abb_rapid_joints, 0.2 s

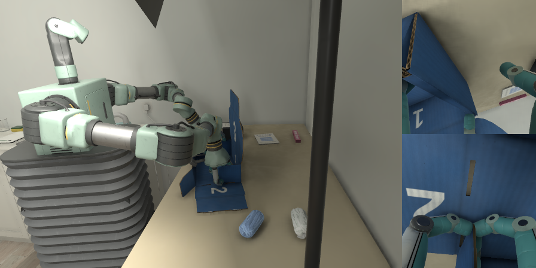R joints 79 15 -93 90 103 -99 38, 522 -27 779, 12 0 -99, 37 93 4, 3, tips 0 -3 129, 6 9 128, -6 12 127. L joints 79 50 -92 127 -166 105 146, 503 240 842, 51 12 -85, -18 98 3, 99, tips 0 55 146, 48 -27 147, -55 -30 146. Torso joints 295. Base. Camera 477 -876 1273, -2 95 -32, 100 -1 -9
T_ROB_R: MoveAbsJ [79.0,15.5,-93.2,89.9,102.7,-99.1,38.4], vmax, fine, tool0;
T_ROB_R: g_MoveTo 2.5;
T_ROB_R: Set_thumb [0.0,-2.8,128.6];
T_ROB_R: Set_index [6.0,9.4,127.7];
T_ROB_R: Set_middle [-6.5,12.2,127.0];
T_ROB_L: MoveAbsJ [79.1,49.9,-91.8,126.9,-166.4,105.3,146.3], vmax, fine, tool0;
T_ROB_L: g_MoveTo 99.2;
T_ROB_L: Set_thumb [0.0,55.1,146.2];
T_ROB_L: Set_index [47.9,-27.4,146.6];
T_ROB_L: Set_middle [-54.7,-30.5,146.0];
Set_torso [295.0];
Set_base [0.0,0.0,0.0];

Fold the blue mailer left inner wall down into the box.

T_ROB_R: MoveAbsJ [78.9,15.5,-93.1,89.7,102.6,-99.0,38.4], vmax, fine, tool0;
T_ROB_R: g_MoveTo 0.0;
T_ROB_R: Set_thumb [0.0,1.2,125.6];
T_ROB_R: Set_index [3.0,5.4,124.7];
T_ROB_R: Set_middle [-4.5,8.2,125.0];
T_ROB_L: MoveAbsJ [79.3,48.9,-92.0,123.9,-162.8,106.4,144.4], vmax, fine, tool0;
T_ROB_L: g_MoveTo 79.6;
T_ROB_L: Set_thumb [0.0,48.1,146.2];
T_ROB_L: Set_index [39.9,-23.4,146.6];
T_ROB_L: Set_middle [-44.6,-26.4,147.0];
